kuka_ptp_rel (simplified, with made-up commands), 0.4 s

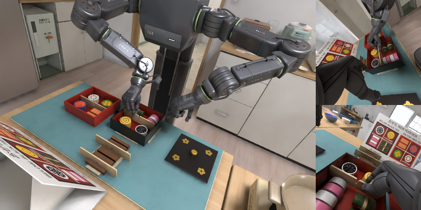R joints 86 5 -124 112 26 -75 140, 419 78 791, 10 25 -96, 99 -7 8, 0, tips 13 33 105, 14 45 106, 6 37 56, -8 35 49, -18 34 45. L joints 80 80 -97 118 102 -44 -36, 418 259 871, 0 0 -100, -43 90 0, 37, tips 13 -5 105, 12 -73 105, 5 -36 62, -8 -34 55, -18 -33 50. Torso joints 682. Base. Camera 927 381 1281, -75 -31 -59, -48 86 17

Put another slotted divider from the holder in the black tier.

R: PTP_REL {A1 -0.44, A2 -0.60, A3 -1.02, A4 -0.97, A5 -0.61, A6 0.62, A7 0.82}
